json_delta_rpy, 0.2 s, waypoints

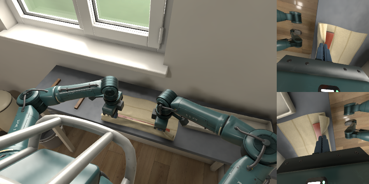R 451 -118 52, 0 0 -100, -100 3 0, 2. L 451 101 51, 0 0 -100, 100 -4 0, 2. Base. Camera 67 -121 758, 61 17 -78, 29 -96 1

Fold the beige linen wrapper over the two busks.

{"right": {"position": {"x": 35.3, "y": -1.6, "z": -24.2}, "rotation": {"roll": -0.1, "pitch": -0.1, "yaw": 0.0}, "grip": 0.18}, "left": {"position": {"x": 37.0, "y": -1.0, "z": -24.7}, "rotation": {"roll": 0.0, "pitch": -0.6, "yaw": -0.1}, "grip": 0.18}, "base": {"forward": 0.4, "left": -0.2, "turn_left": 0.0}}
